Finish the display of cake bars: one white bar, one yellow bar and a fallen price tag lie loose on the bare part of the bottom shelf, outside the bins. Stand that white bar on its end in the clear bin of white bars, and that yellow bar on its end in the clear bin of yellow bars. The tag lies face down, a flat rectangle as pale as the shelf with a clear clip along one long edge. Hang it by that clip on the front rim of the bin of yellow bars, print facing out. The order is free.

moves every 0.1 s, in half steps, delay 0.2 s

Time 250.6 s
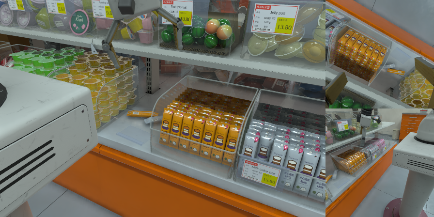C528 R492545393518594530405524483144

hold
R496504502498494498500
R492512506496482496500
R484524510492468492500
R476536516488456488500
R470544520486446486500
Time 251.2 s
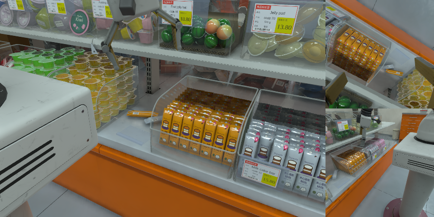C528 R491546394518594529407526474144

R468548522486442486500
R468548524486438486500
R466548528486438486500
R466550530486438486500
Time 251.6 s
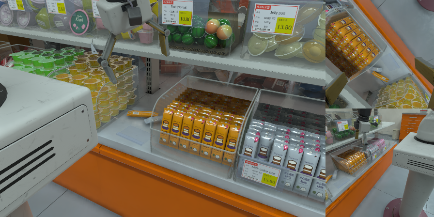C528 R486555397517595527424530442144

R466552532488438486500
R468552532490438486500
R468552534490438486500
R468554536490438486500
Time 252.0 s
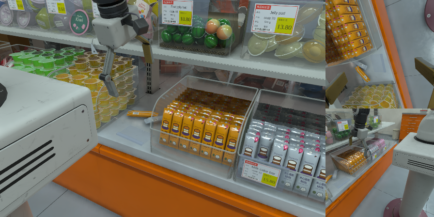C528 R480564402515596525454530416144

R468554538492438486500
R468554538492438484500
R468554540494438484500
R470552542494440484500
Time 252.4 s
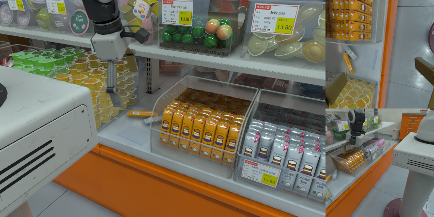C528 R474574409514596525492527404144

R472552542494438484500
R474552542494438484500
R474552542496438482500
R476552544498440482500
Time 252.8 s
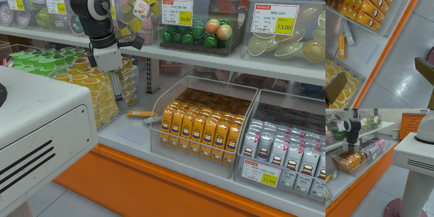C528 R469583416514595527530521407144

R476550546498440482500
R480548546498438480500
R480544546498438480500
R482542546498440478500
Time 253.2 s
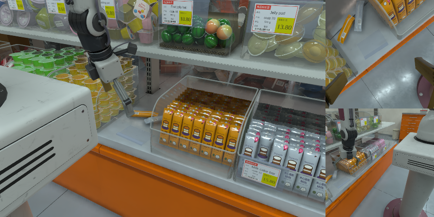C528 R465592424514594530564514425144

R486538546500442478500
R490532538500450482500
R492524530500460486500
R496516520500476490500
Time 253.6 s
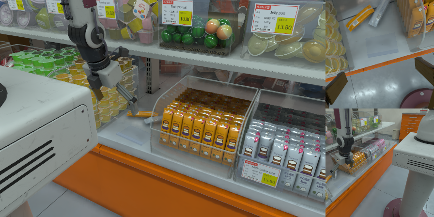C528 R462599431515593534588504452144

hold
R500502504500496498500
hold
hold
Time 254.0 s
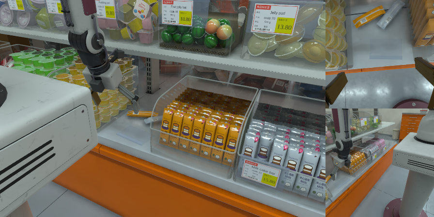C528 R462601434515592536592500462144

R502502502502502500460
R512512516506510496460
R524526534510520492460
R537540556514530488500
R549550570518540484460
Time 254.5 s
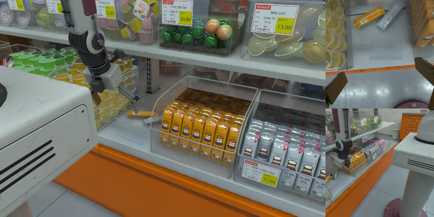C528 R463602435517591537591499459144

R555556579520544482460
R557560583522548480460
R555556579522546480460
R551552570520542482469
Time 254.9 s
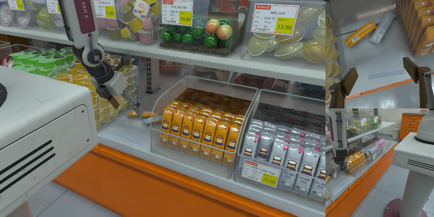C528 R471611448534585540579497439097

R545546562518538484500
R537540554516532486500
R532534546514526488500
R522522532510518492500
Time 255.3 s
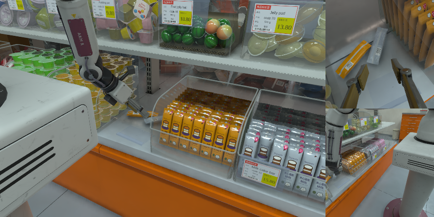C528 R480620460552577538561498421055

hold
R504502508504502498500
R500500502
hold
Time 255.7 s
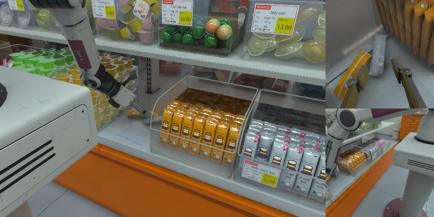C528 R484624465559572535552499415055

hold
R506520508
R516540518
R526552522
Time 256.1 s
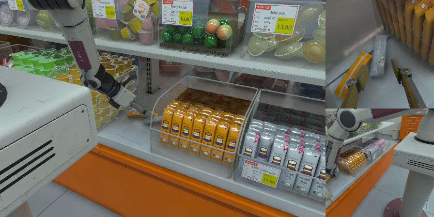C528 R484624465559572536552500415055

R532546524
R538534522
R540522518
R534510514
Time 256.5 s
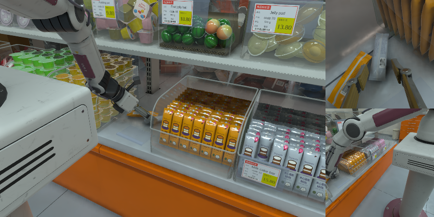C528 R488632469559572536552499415055

hold
hold
R502500502502500500470
hold
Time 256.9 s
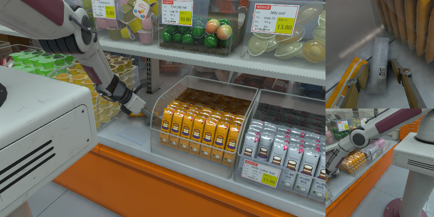C528 R493634471559572536552500415055

R500500500500500500500
hold
hold
hold
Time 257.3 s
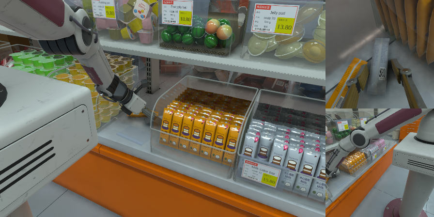C528 R493634471559572536552500415051

hold
hold
R496488494
R492474488
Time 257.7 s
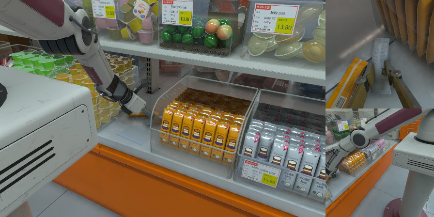C528 R493634471559572536552500415026

R486462480500498500500
R480462470498494502500
R476462464496492502500
R472462460496490504500
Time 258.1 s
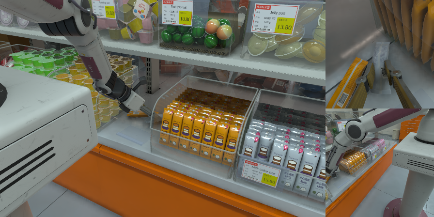C528 R491629468559572537554500416025

R466462452496486504500
R461462446494482506500
R455462438492480506500
R449458432492478508500
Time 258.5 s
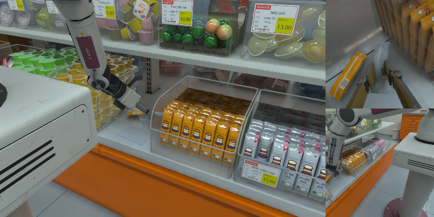C528 R486622460554574541561500421025

R445454423492476508500
R443452421492474508500
R445454425492474508500
R453462438492478506500
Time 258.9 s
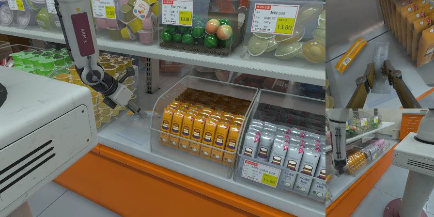C528 R476614447544578545572500430025

R464472454494484506500
R480484474
R492494488498496502500
hold
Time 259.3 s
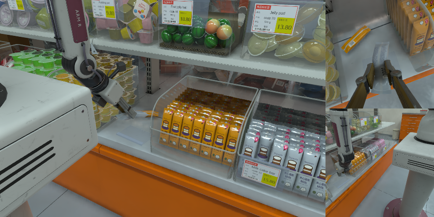C528 R469608438536581547579500439025

hold
hold
hold
hold
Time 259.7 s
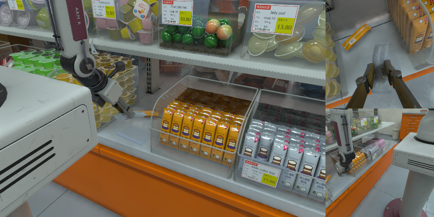C528 R469608438535581547579500439025

hold
hold
hold
hold
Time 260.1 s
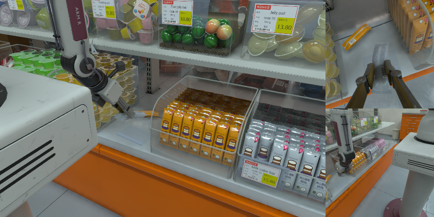C528 R469608438535581547579500439025

R498484488502508506500
R496468474504518514500
R494446458508530526500
R493434446510540534500
R497426438510546538500
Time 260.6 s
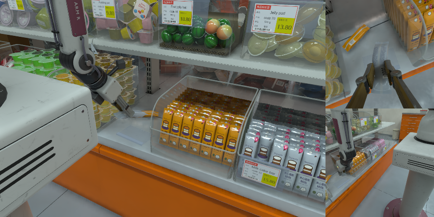C528 R468604434534583545573507433025

R503426436512548538500
R517434434512552536500
R527442432512552534500
R545454434512554532500
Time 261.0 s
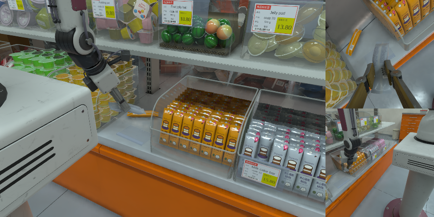C528 R469591423527586543548527416025

R559464435512556530500
R573476437512558526500
R581484437512558524500
R589490437512560522500
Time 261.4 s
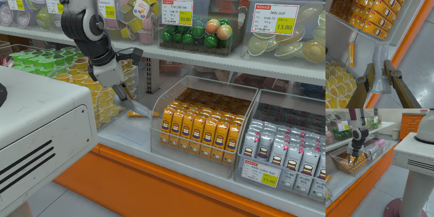C528 R478584412525588541512539409025

R591492435512560522500
R595492437512560522500
R595492439514560522500
R599492441514558520500
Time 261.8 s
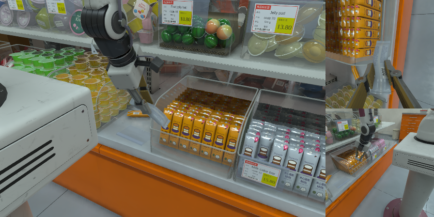C528 R493582400527589538473545415025

R599494441516558520500
R601496443516560518500
R600498447516560518500
R600498451518560516500
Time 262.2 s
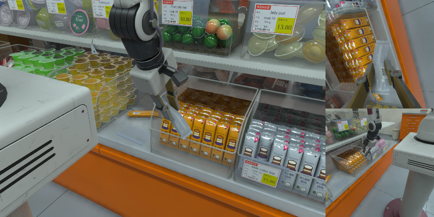C528 R511581390528589537440546435025

R600500451518560516500
R600500453518558516500
R600500455518558516500
R602500463520558516500
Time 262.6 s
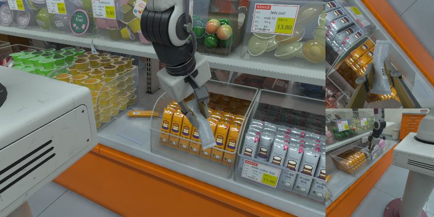C528 R528581382532588535417544466025

R604502471522558516500
R606502483522558516500
R606502495524558516500
R602502507524556516500
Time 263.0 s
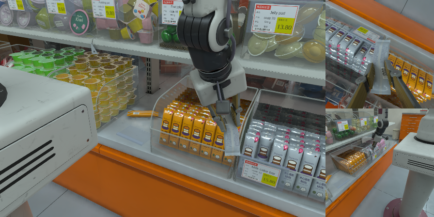C528 R547581376535587535407536503025

R598504515524552516500
R580504519522542514500
R562502517516530510500
R534502510510518504500
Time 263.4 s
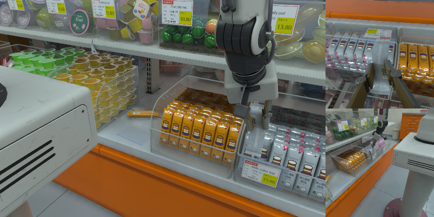C528 R564582378537586535410524536025

R516500504
hold
hold
R500500500500500500500
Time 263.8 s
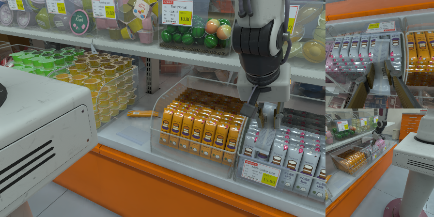C528 R568582379538585536413520544025

hold
hold
hold
R502504506504496498500
R506512514508490496500
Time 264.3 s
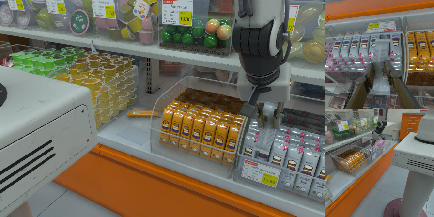C528 R568582379538585536413520545025

R508532520512486494500
R508552524514486492500
R508572522510490494500
R508586516
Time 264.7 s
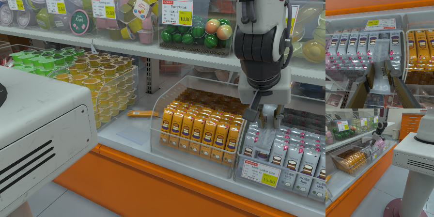C528 R569585382538582542411521540025

R508592514
R506592512
R506580510
R504566508
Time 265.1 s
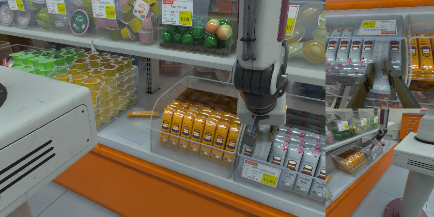C528 R570600385538580546410521538025

R504550506
R502538506
R504524502
R504512500500500500514
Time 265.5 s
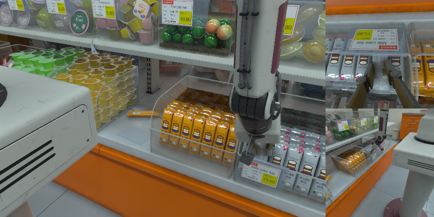C528 R571612386538580546410521538025

R508502496
R508500494500500500522
R510500494
R510500494
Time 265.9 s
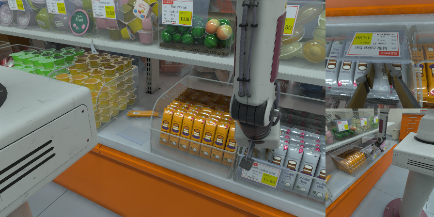C528 R572614386538580546410521538025

R508500496
hold
hold
hold
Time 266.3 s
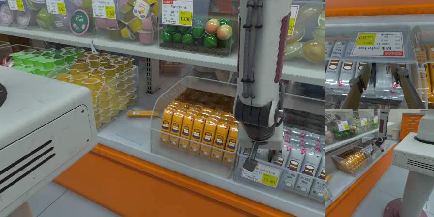C528 R574614385538580546410521538048

R496478492
R488454484
R474428472494494498500
R458418462486484496500
R442420451474470492500
